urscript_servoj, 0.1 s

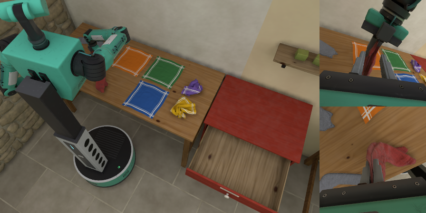R joints 72 -4 -110 68 -100 67 -72, 535 126 1005, -1 0 -100, -50 -87 1, 4. L joints -20 30 -23 112 -150 0 -174, 467 168 1050, 85 -50 -16, -43 -85 31, 34. Torso joints 938. Base. Camera -537 -849 2385, 48 20 -85, 34 -94 -4
servoj([1.2533, -0.0757, -1.9276, 1.1904, -1.7533, 1.1609, -1.2605]) # right
rq_move(245) # right
servoj([-0.3442, 0.5306, -0.3966, 1.9465, -2.6170, -0.0066, -3.0321]) # left
rq_move(176) # left
set_torso([0.938])
set_base([0.000, 0.000, 0.0000])

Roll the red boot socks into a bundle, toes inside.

servoj([1.2532, -0.0758, -1.9274, 1.1896, -1.7528, 1.1611, -1.2612]) # right
rq_move(255) # right
servoj([-0.3269, 0.5203, -0.4030, 1.9349, -2.6195, 0.0004, -3.0322]) # left
set_base([0.000, 0.000, 0.0004])
